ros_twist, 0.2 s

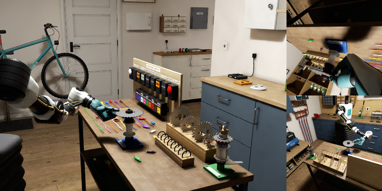R 537 -404 156, -28 -93 25, 7 -28 -96, 0, tips 15 42 125, 17 52 125, 6 45 63, -10 43 56, -22 42 51. Base. Camera -780 -616 581, 97 7 -25, 7 -100 1

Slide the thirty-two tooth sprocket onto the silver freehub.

twist: {linear: {x: 0.000, y: 0.001, z: -0.061}, angular: {x: 0.00, y: 0.00, z: 0.00}}
gripper: {position: 0.000}
thumb: {thumb_x: 0.000, thumb_y: 0.000, thumb_z: 0.000}
index: {index_x: -0.005, index_y: 0.003, index_z: 0.003}
middle: {middle_x: 0.000, middle_y: 0.000, middle_z: 0.000}
ring: {ring_x: 0.000, ring_y: 0.000, ring_z: 0.000}
little: {little_x: 0.000, little_y: 0.000, little_z: 0.000}
cmd_vel: {linear: {x: 0.000, y: 0.000}, angular: {z: 0.00}}
